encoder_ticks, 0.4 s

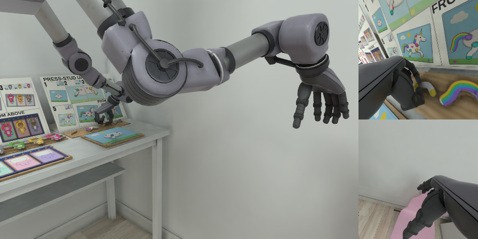R joints 23 23 87 24 -73 -1, 592 -425 995, 0 0 -100, 100 0 0, 96, tips 15 -12 123, 26 105 124, 5 106 125, -16 106 122, -40 102 103. L joints 26 19 33 -6 -89 140, 366 545 772, 0 0 -100, 88 -47 0, 4, tips 15 -31 109, 22 -56 110, 5 -44 74, -11 -40 66, -27 -38 60. Torso joints 569. Base. Camera -8 -731 1143, 54 80 -25, 83 -56 2
2305,2313,3040,2317,1217,2035,96,15,-12,123,26,105,124,5,106,125,-16,106,122,-40,102,103,2349,2264,2421,1974,1030,3646,4,15,-31,109,22,-56,110,5,-44,74,-11,-40,66,-27,-38,60,569,0,0,2048

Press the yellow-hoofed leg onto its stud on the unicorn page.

2305,2313,3041,2317,1217,2035,96,15,-12,123,26,105,124,5,106,125,-16,106,122,-40,102,103,2333,2268,2463,1981,1003,3643,0,16,-39,106,21,-48,106,5,-44,68,-11,-40,60,-27,-38,55,569,0,0,2048
